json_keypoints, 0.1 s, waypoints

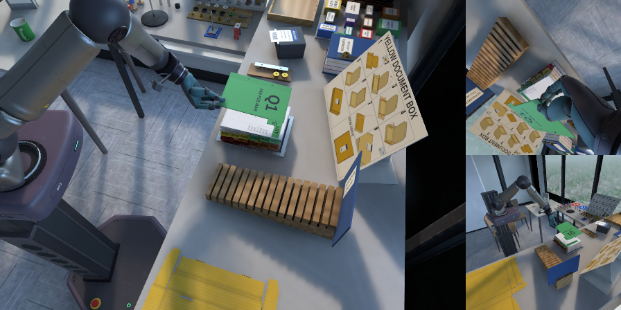R 508 324 170, 99 -13 -7, -9 -14 -99, 0, tips 15 41 123, 19 54 125, 6 51 124, -10 42 57, -20 38 54. Base. Camera 589 -329 882, -4 54 -84, 100 5 -2
{"arm": {"points": [388.9, 340.3, 178.3, 508.4, 325.6, 179.9, 506.7, 322.8, 160.2], "thumb": [15.5, 41.1, 123.3], "index": [18.8, 53.7, 124.8], "middle": [6.0, 51.2, 123.9], "ring": [-9.6, 41.7, 57.0], "little": [-20.1, 37.6, 54.3]}, "base": [0.0, 0.0, 0.000]}

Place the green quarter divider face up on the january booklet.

{"arm": {"points": [391.2, 341.0, 160.7, 510.4, 324.7, 165.1, 508.6, 319.0, 146.0], "thumb": [20.0, 76.5, 102.4], "index": [19.3, 36.2, 116.5], "middle": [4.4, 34.3, 113.3], "ring": [-9.8, 41.1, 57.1], "little": [-19.3, 37.6, 54.8]}, "base": [0.0, 0.7, 0.000]}
